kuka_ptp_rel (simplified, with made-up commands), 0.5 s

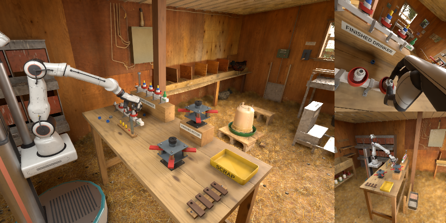R joints 12 1 114 -10 29 -3, 634 -101 950, 5 -1 -100, 97 -24 5, 10, tips 22 44 154, 25 86 155, 9 64 89, -14 61 79, -32 59 72. Torso joints 402. Base. Camera 77 -1236 1522, 56 72 -41, 79 -61 0

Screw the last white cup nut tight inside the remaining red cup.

PTP_REL {A1 -4.71, A2 0.14, A3 -0.17, A4 -25.37, A5 5.46, A6 34.19}
GRIP(0.0)
SET_thumb({thumb_x 3.9, thumb_y 17.9, thumb_z -11.1})
SET_index({index_x 3.4, index_y -13.8, index_z -9.2})
SET_middle({middle_x 0.0, middle_y 0.0, middle_z 1.1})
SET_ring({ring_x 0.5, ring_y 1.2, ring_z 0.0})
SET_little({little_x 0.4, little_y 0.0, little_z 1.1})
